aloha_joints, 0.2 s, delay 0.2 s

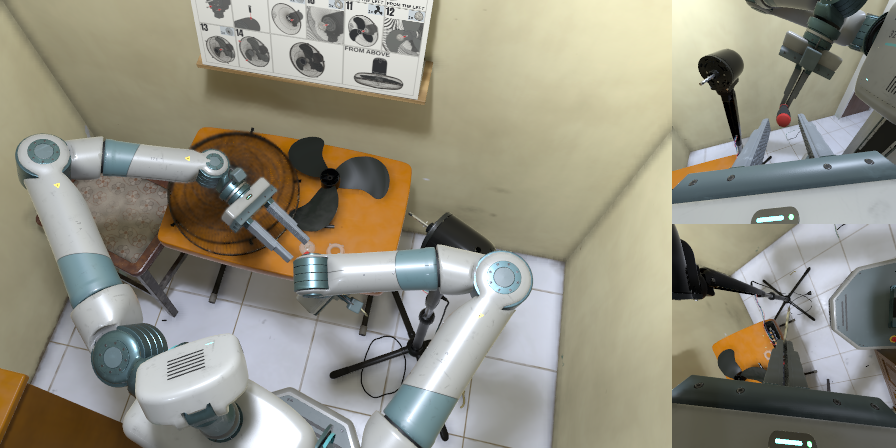R joints 101 13 -89 133 -92 97 -132, 423 -13 949, 28 -7 -96, -91 30 -29, 4. L joints 113 60 -130 120 -6 42 93, 454 125 994, -18 -92 -34, -97 10 24, 52. Torso joints 627. Base. Camera 29 -257 2259, 37 23 -90, 48 -88 -3
[1.971, 1.051, -2.265, 2.089, -0.098, 0.739, 1.627, 0.41, 1.759, 0.225, -1.560, 2.324, -1.611, 1.689, -2.312, 0.03, 0.627, 0.000, 0.000, 0.000]

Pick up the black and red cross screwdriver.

[1.844, 0.966, -2.185, 2.140, -0.090, 0.580, 1.607, 0.41, 1.759, 0.225, -1.558, 2.325, -1.611, 1.689, -2.311, 0.00, 0.627, 0.000, 0.000, 0.000]
